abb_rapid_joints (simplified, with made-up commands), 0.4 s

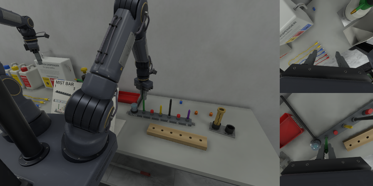R joints -7 41 -16 99 -15 39 35, 483 -239 143, 0 0 -100, -48 -88 0, 11. L joints 21 17 -2 82 -18 74 -59, 439 442 337, 0 -1 -100, -64 -77 1, 63. Torso joints 568. Base. Camera -203 -443 613, 81 27 -52, 30 -95 -3
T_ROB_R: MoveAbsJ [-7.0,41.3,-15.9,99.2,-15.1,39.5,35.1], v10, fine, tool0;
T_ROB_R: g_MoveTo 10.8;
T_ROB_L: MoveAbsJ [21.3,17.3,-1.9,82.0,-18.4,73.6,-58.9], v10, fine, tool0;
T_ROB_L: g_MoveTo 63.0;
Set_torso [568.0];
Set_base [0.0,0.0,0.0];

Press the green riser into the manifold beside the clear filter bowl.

T_ROB_R: MoveAbsJ [-5.8,44.5,-15.9,98.9,-15.1,36.4,35.0], v50, fine, tool0;
T_ROB_R: g_MoveTo 0.5;
T_ROB_L: MoveAbsJ [21.2,17.5,-1.8,81.7,-18.4,73.7,-58.8], v10, fine, tool0;
Set_base [-0.2,-0.1,0.0];
